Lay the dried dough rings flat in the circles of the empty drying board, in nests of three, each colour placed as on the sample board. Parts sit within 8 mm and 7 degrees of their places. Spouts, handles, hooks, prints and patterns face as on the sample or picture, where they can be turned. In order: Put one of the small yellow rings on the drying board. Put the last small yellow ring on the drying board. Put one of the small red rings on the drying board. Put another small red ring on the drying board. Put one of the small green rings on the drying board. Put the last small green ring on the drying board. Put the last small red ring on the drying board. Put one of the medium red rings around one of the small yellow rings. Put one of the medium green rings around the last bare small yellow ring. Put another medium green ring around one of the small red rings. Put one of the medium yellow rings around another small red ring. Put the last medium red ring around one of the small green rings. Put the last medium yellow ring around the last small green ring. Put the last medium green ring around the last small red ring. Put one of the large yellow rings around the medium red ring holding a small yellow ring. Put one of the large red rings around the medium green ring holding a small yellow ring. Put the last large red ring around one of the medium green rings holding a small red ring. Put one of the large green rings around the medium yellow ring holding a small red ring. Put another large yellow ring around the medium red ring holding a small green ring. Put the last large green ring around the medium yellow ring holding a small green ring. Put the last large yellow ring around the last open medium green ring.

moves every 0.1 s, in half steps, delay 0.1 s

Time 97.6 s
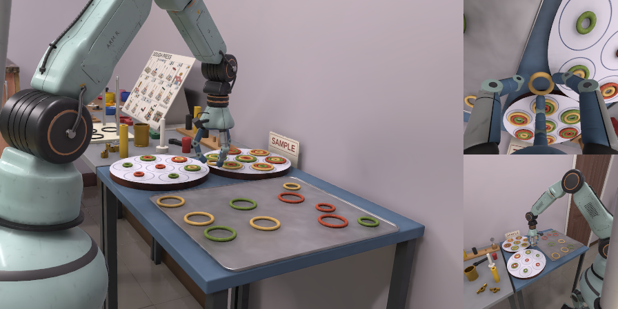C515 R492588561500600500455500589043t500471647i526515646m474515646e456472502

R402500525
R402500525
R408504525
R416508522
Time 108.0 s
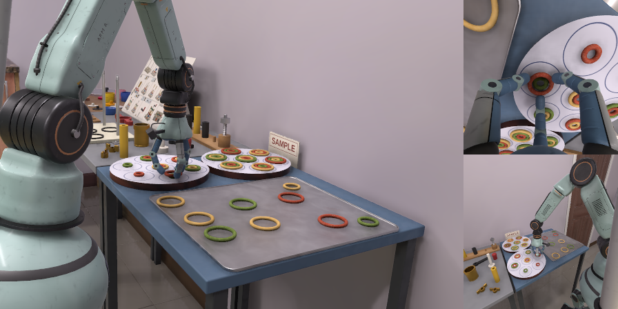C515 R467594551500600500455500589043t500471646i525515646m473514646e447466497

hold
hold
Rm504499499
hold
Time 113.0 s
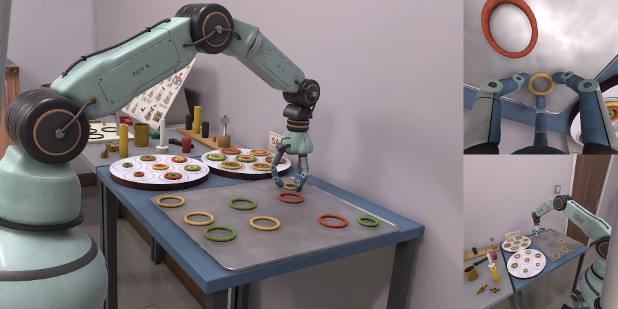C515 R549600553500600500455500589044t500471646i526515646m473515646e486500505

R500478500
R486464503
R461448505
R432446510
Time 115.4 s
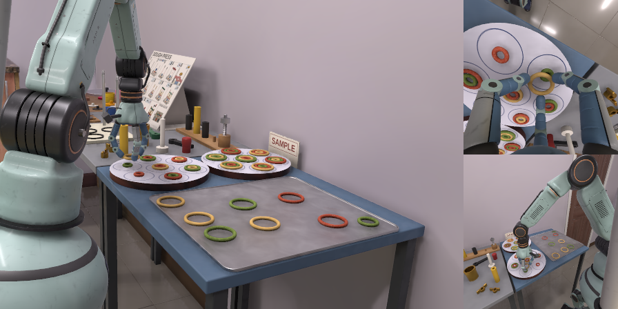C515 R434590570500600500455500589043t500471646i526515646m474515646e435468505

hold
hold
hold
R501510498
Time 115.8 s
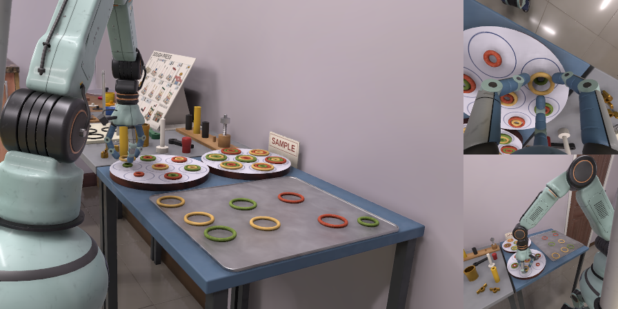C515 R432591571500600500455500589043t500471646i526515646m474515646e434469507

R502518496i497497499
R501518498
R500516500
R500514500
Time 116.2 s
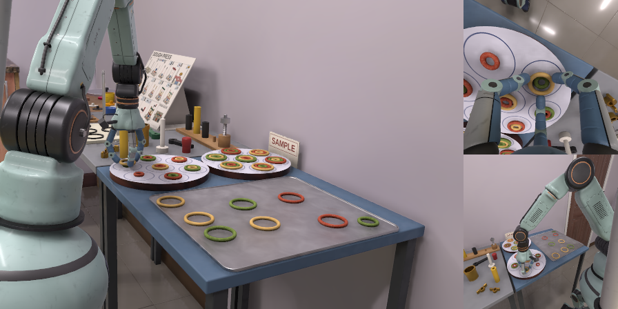C515 R432594570500600500455500589043t500471646i526515646m474515646e434470508

R500510500
hold
hold
hold
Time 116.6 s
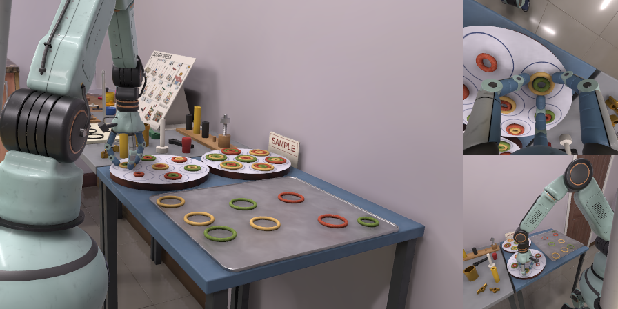C515 R432596570500600500455500589043t500471646i526514646m474515646e434470509

Rt500501500i498499500m502499500
R500498500t500499500i500501500m501500500
Rt500498500i502501500m498501500
R500498500t500496500i504502500m496502500
R500488500t500494500i505503500m495503500
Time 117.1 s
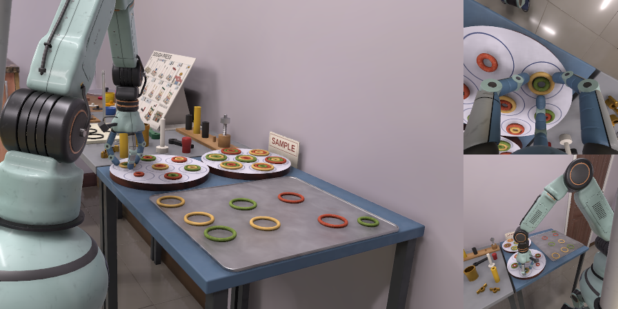C515 R432595570500600500455500589045t500470647i527515647m473515647e434470509

R505476498i503502500m497502500
R531468485
R559466471500502500500
R580476461500504500500
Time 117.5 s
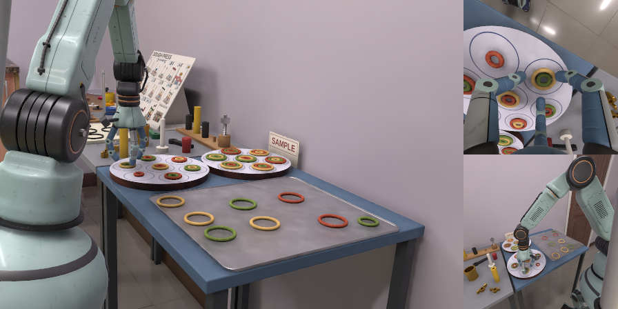C515 R435591569500600500454500589055t500464647i531518647m469518647e435468505

R593488458498504499500
R596498455498504499500
R597500453500504500500
R597500453500504500500
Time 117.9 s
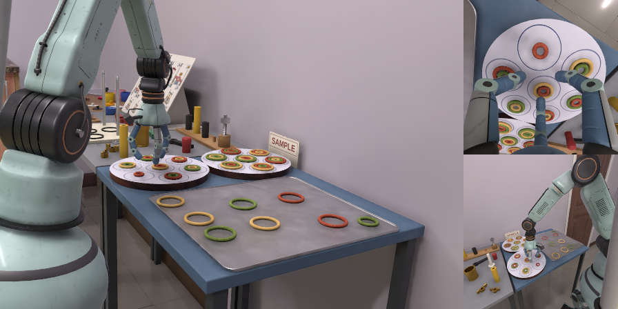C515 R454588560500600500457500590056t500464647i531518647m469518647e441465498

R596500455499504497500
R595500457499504497500
R595500457499504497500
R596500455501504498500
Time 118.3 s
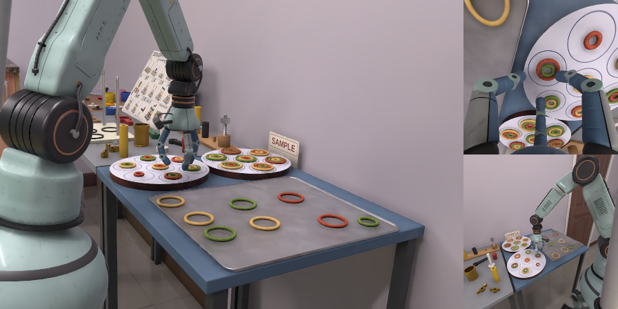C515 R475588550499600500460500592056t500464647i531518647m469518647e448464493

R594500454500504500500
R596500455498504499500
R599500454499506497500
R596500455
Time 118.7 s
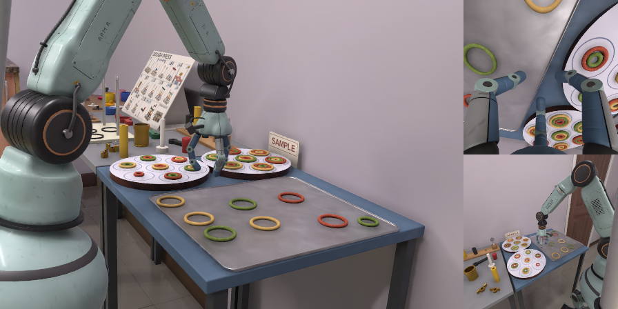C515 R496588540499600500463499593056t500464647i531518647m469518647e455466490

R596500455498504499500
R594500456498504499500
R599500454501506498500
R596500455
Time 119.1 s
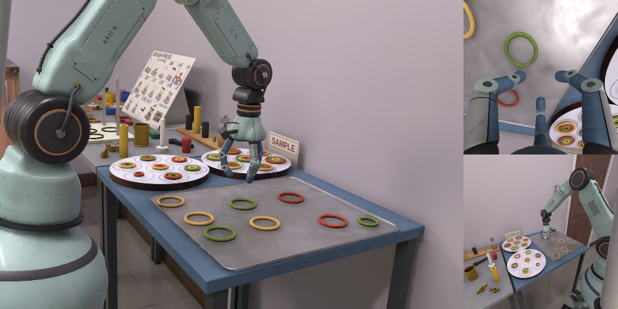C515 R517588530499600500466500594056t500464647i531518647m469518647e464469488

R597500453501504498500
R597500453498504499500
R596500455498504499500
R596502455499504497500
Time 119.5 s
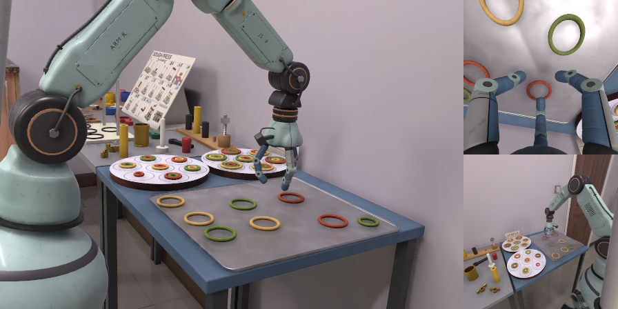C515 R538587520499600500469500595056t500464647i531518647m469518647e475475486

R596502455501504498500
R599500454501504498500
R599500454501506498500
R596502455
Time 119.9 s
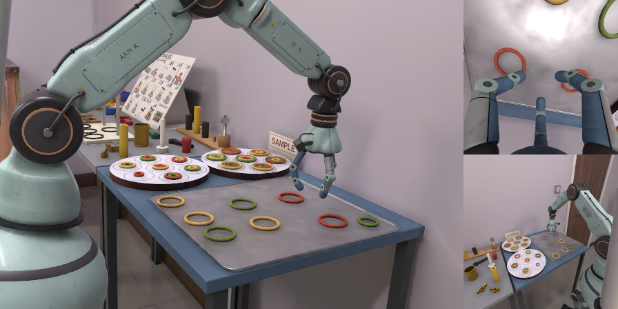C515 R559588510499600500472500596056t500464647i531518647m469518647e487485483

R596508455498504499500
R588520460498504499500
R574532465501504498500
R546534479501504498500
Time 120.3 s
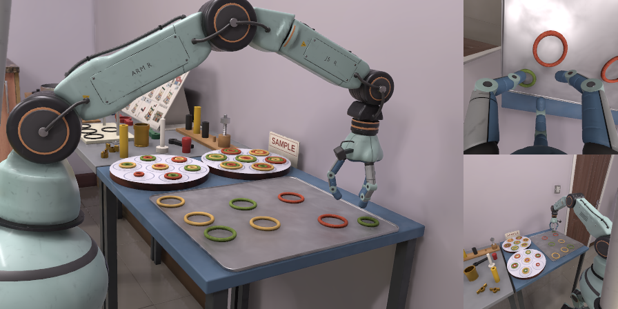C515 R579590500499600500475500597056t500464647i531518647m469518647e499500479

R522528490
R505516498
hold
hold
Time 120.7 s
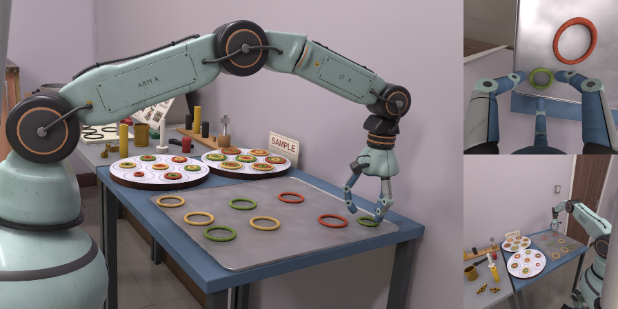C515 R586595497499600500477500597056t500464647i531518647m469518647e504509478

hold
R499510502
R499522502
R502524501
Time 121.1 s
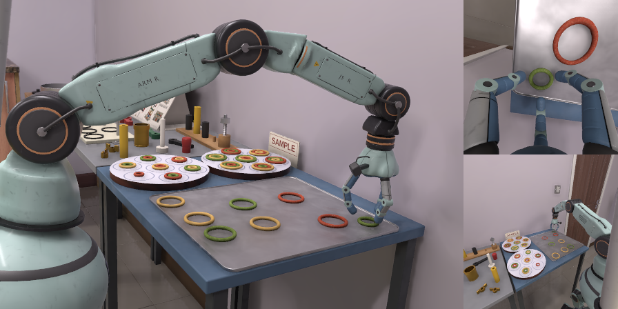C515 R585596497500600500477500597056t500464647i531518647m469518647e504509478

R502518501
R500508500
hold
hold
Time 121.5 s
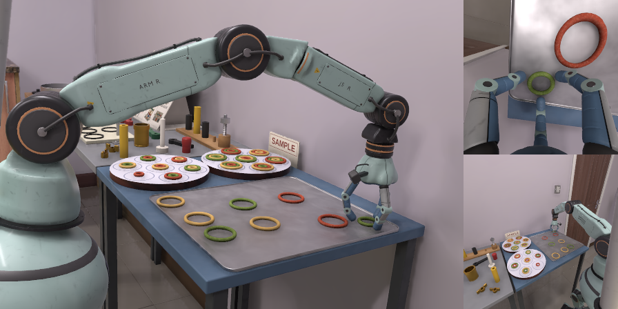C515 R586600497500600500477500597056t500464647i531518647m469518646e505510478

hold
Rt500505500i495498500m504498500
hold
Rt500505500i495497500m504498500
Rt500505500i496497500m504498500
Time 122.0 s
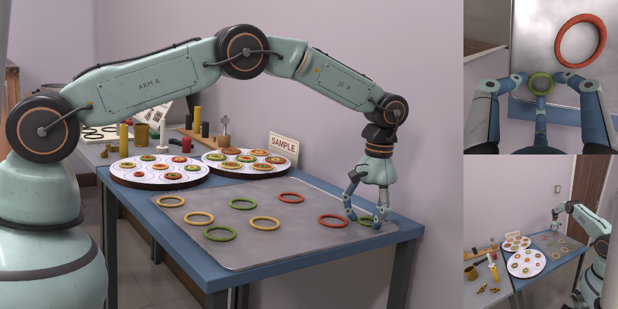C515 R585600497500600500477500597048t500468647i527516647m472516646e505510478

Rt500505500i496497500m504498500
Rt500502499i497498499m502499499
Rt500503499i495497498m504497499
hold
Rt500503499
Rm504498499
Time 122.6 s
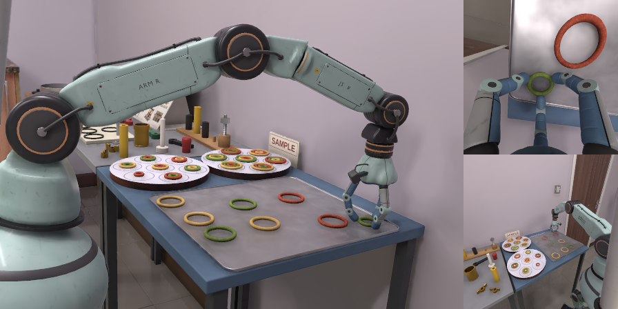C515 R585600497500600500477500597044t500470647i525515647m473516647e505510478

R500500500
R500498500
R500490500
R500480500
R488464503
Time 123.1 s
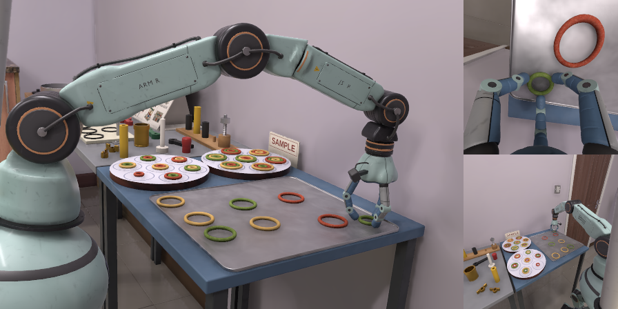C515 R585599497500600500477500597044t500470647i525515647m473515647e505510478

R466448513
R439448524
R414466532
R401484537
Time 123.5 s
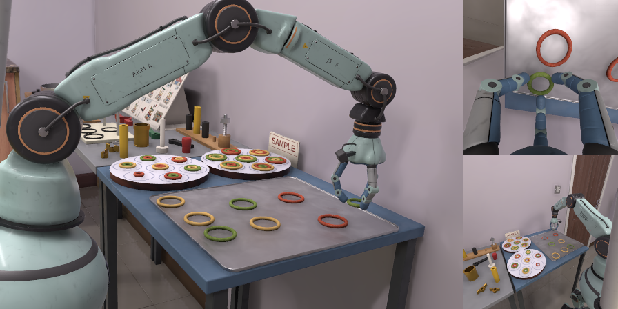C515 R576589501500600500477500597044t500470647i525515647m473515647e498498479

R395494539
R394498539
R395500539
R395500539
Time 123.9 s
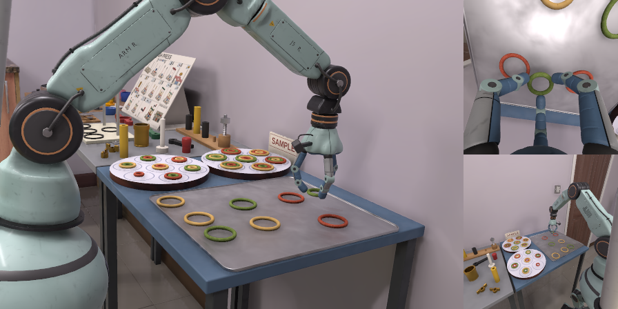C515 R554588509501600500476500597044t500470646i525515646m473515647e484482482

R395500539499502502500
R398500538
R398500538
R395500539
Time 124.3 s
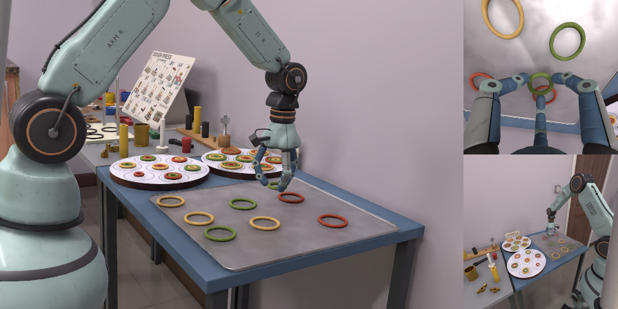C515 R531588518501600500477500597043t500470646i525515646m473515647e472472484

R395500539
R398500538
R398500538
R398500538
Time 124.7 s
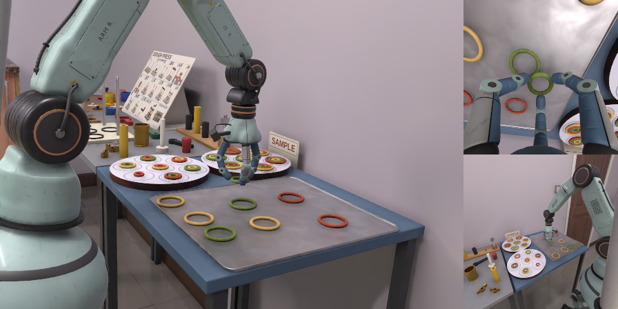C515 R509588526501600500477500597043t500470646i525514646m473515647e460466485

R398500538
R395500539
R398500538
R400500539
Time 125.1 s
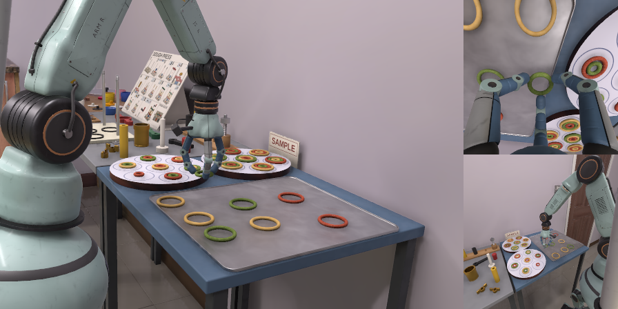C515 R486588535501600500477500597043t500470646i525514646m473515647e451462486

R400500539
R398500538
R398500538
R403504538
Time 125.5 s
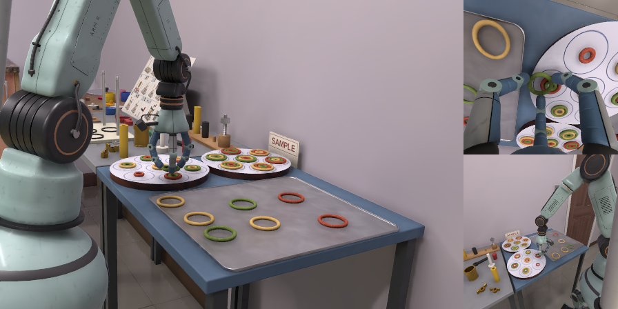C515 R464588543501600500477500597043t500470646i525514646m473515647e444461487

R408508536i497499499m504498498
R426512529
R454516519499500502500
R478512510
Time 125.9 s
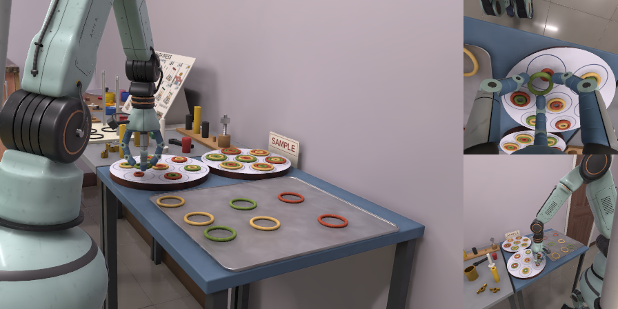C515 R446590550501600500477500597043t500470646i525515646m474515646e439461492

R494506504
hold
hold
R498508499
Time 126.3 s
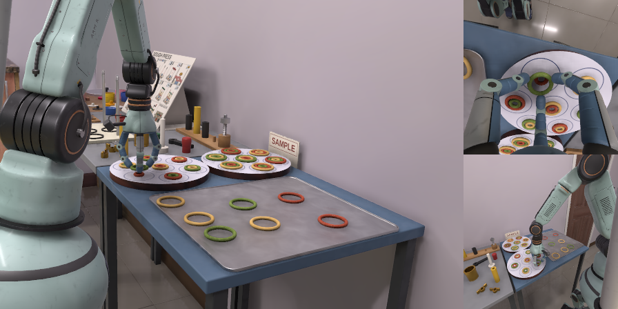C515 R444591551500600500477500597043t500470646i525515646m474515646e438462494

R496516500
R497518501
R500516500
R500514500
